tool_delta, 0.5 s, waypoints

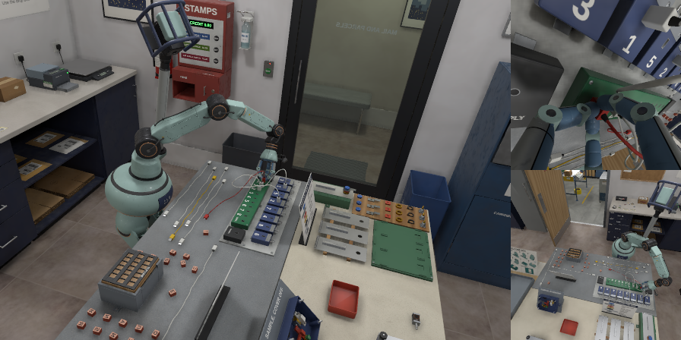R 133 1084 1672, -16 83 -54, -25 -56 -79, 4, tips 0 -4 142, 12 3 146, -13 2 145. Base. Camera 2023, 4 53 85, 100 -8 0

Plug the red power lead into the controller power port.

R498500500507500501496t500504498i487494493m513495493 B500500500
